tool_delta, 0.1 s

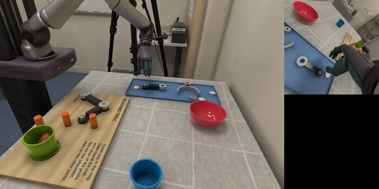R 35 374 847, 0 100 0, -4 0 -100, 36, tips 15 21 124, 24 72 125, 7 72 125, -10 40 66, -22 39 59. Base. Camera 498, 1 52 85, 100 -1 0

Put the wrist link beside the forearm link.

R528470531500500514501t500500500i499499500m500499500r500500500l501500499
